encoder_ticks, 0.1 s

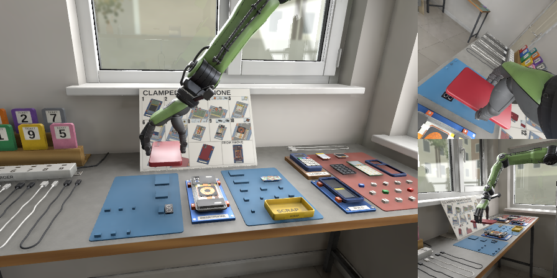R joints -53 95 89 1 94, 392 -524 138, 1 0 -100, 100 2 1, 76, tips 15 1 125, 21 92 125, 4 92 126, -13 91 121. Torso joints 781. Base. Camera 383 94 375, -16 -93 -32, -99 17 2
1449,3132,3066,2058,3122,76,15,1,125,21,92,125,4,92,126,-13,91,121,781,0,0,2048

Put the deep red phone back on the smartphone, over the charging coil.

1447,3054,3092,2034,3042,61,15,16,126,21,84,126,4,88,125,-12,89,121,782,0,0,2048
